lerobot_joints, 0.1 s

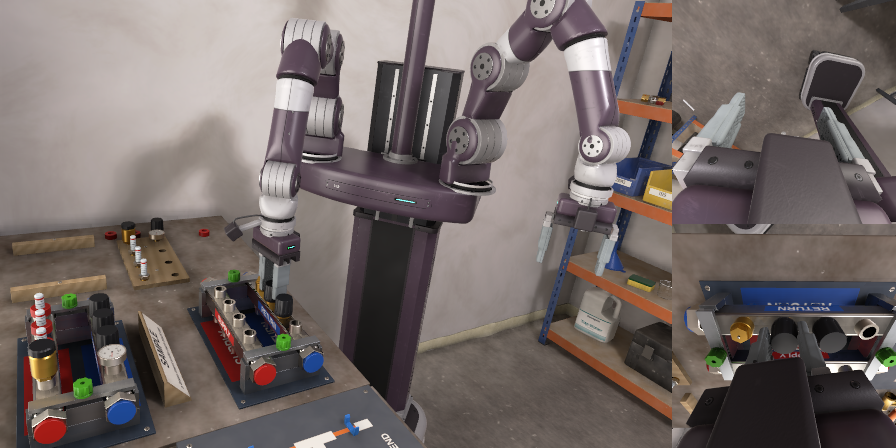R joints -12 21 50 84 0 24 -139, 418 -113 101, 0 0 -100, 48 88 0, 34. L joints 52 8 21 122 0 29 -52, 242 417 226, 0 0 -100, 0 -100 0, 94. Torso joints 769. Base. Camera 1235 276 600, -88 -29 -36, -35 93 10
{"right_j1.pos": -11.8, "right_j2.pos": 21.3, "right_j3.pos": 50.5, "right_j4.pos": 83.6, "right_j5.pos": -0.3, "right_j6.pos": 24.3, "right_j7.pos": -139.0, "right_grip.pos": 36, "left_j1.pos": 51.6, "left_j2.pos": 8.0, "left_j3.pos": 21.1, "left_j4.pos": 122.2, "left_j5.pos": 0.2, "left_j6.pos": 28.8, "left_j7.pos": -51.9, "left_grip.pos": 100, "t1.pos": 768.9, "forward.pos": 0.0, "left.pos": 0.0, "turn_left.pos": 0.0}

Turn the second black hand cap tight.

{"right_j1.pos": -11.4, "right_j2.pos": 21.4, "right_j3.pos": 50.2, "right_j4.pos": 84.0, "right_j5.pos": 0.1, "right_j6.pos": 24.3, "right_j7.pos": -109.9, "right_grip.pos": 32, "left_j1.pos": 51.6, "left_j2.pos": 7.9, "left_j3.pos": 21.1, "left_j4.pos": 122.3, "left_j5.pos": 0.2, "left_j6.pos": 28.7, "left_j7.pos": -51.8, "left_grip.pos": 100, "t1.pos": 769.0, "forward.pos": 0.0, "left.pos": 0.0, "turn_left.pos": 0.0}
